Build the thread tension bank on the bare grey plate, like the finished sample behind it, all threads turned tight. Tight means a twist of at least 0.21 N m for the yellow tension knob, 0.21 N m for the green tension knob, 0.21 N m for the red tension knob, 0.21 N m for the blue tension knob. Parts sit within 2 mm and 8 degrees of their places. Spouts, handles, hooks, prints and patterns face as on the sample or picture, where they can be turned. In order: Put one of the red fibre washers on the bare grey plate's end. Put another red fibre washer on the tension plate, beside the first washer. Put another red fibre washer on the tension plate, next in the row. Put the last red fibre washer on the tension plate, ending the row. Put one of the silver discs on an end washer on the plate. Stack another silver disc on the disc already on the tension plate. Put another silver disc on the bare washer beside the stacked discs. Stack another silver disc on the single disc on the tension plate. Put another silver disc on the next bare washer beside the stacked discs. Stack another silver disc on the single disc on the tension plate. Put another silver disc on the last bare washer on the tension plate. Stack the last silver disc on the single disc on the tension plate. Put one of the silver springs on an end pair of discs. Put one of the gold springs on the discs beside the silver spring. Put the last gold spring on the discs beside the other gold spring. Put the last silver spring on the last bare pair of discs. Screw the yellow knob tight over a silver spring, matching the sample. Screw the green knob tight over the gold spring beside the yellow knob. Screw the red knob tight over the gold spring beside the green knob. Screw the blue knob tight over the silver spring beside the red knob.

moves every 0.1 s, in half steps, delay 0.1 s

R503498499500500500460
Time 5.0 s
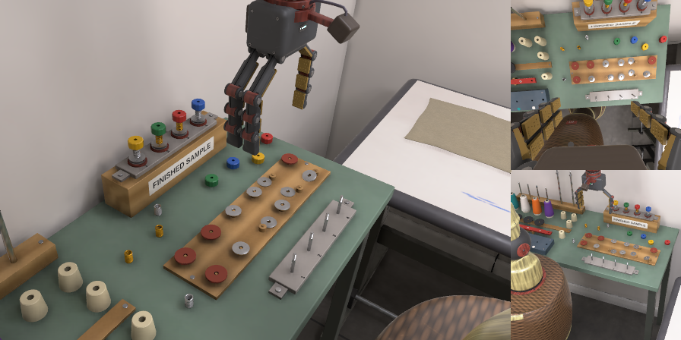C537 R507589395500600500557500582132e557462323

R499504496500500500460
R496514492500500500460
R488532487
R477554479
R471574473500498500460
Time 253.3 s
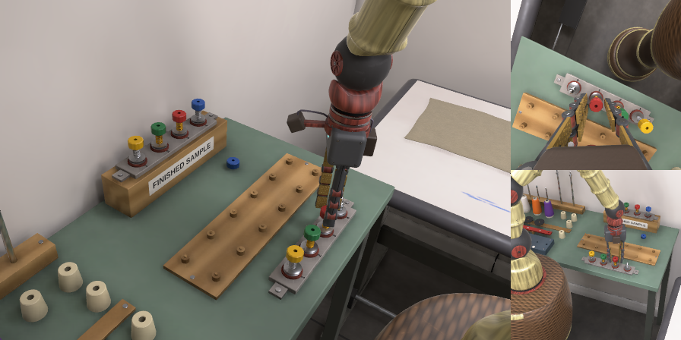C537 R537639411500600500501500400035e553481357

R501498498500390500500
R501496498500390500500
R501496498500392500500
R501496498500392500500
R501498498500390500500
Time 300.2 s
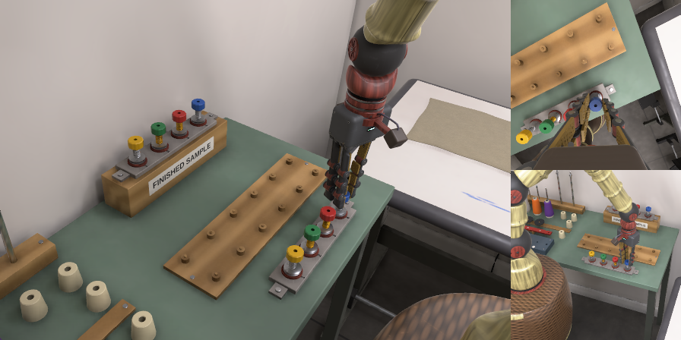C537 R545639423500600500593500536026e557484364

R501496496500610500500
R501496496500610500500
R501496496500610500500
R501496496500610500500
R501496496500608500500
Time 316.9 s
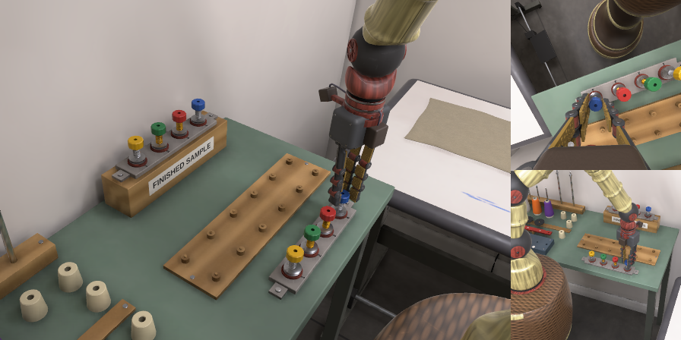C537 R545639423500600500420500440026e557484364

R501496496500522500500
R501496496500516500500
R501496496500512500500
hold
hold
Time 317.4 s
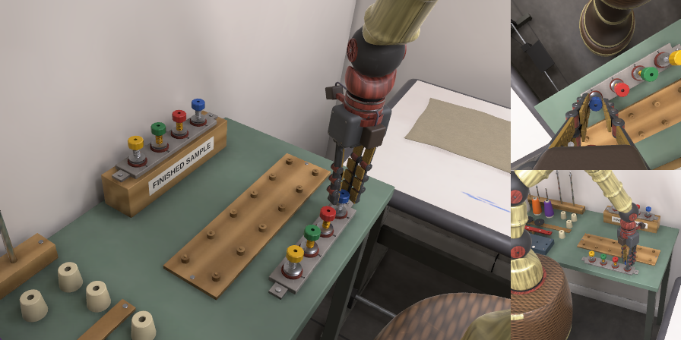C537 R545639423500600500412500453026e557484364

R501496496500502500511
hold
hold
hold
hold
hold
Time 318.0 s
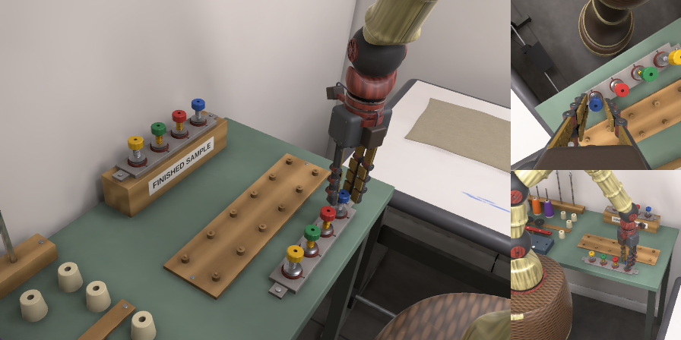C537 R545639423500600500411500454037e557484364

hold
hold
R501486498
R501472498500500500523
R501448498
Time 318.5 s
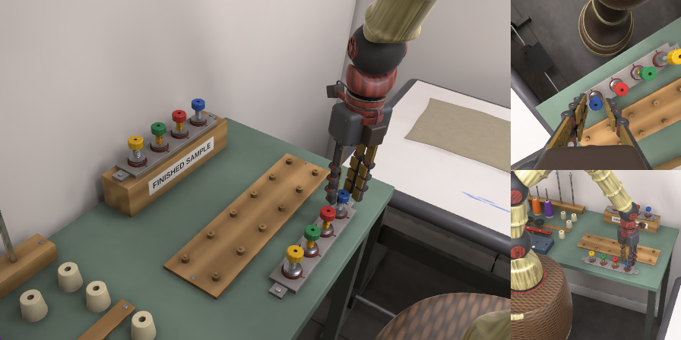C537 R545637423500600500411500454037e557482363

R498428499
R492414504
R485410506500500500500
R484420509
R486436510
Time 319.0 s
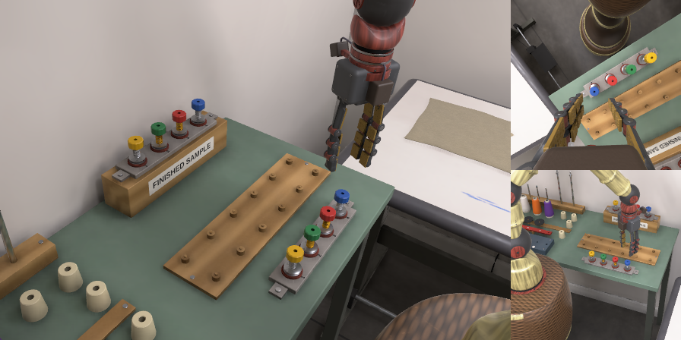C537 R542615425500600501411500454060e559473351

R490456505
R495472502
R498486499
hold
hold
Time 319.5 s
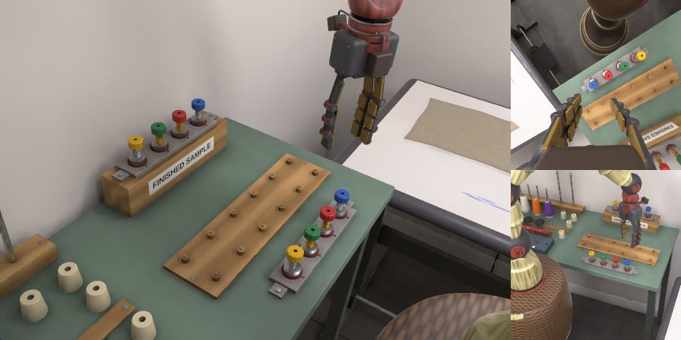C537 R541609426500600500411500454060e559471348

hold
hold
hold
hold
hold
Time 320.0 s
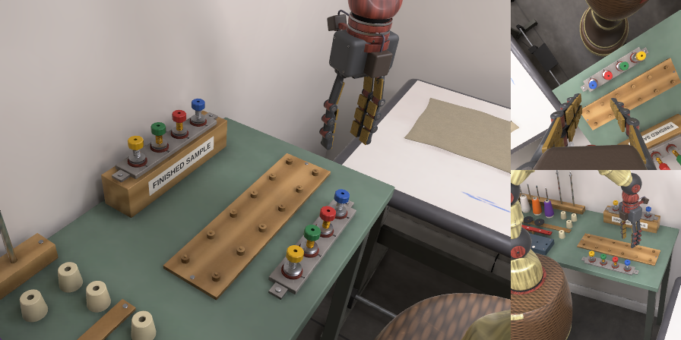C537 R541609426500600500411500454060e559471348

hold
hold
hold
hold
hold
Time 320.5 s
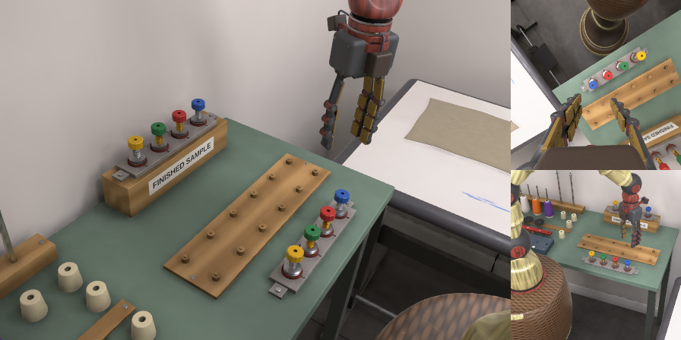C537 R541609426500600500411500454060e559471348

done
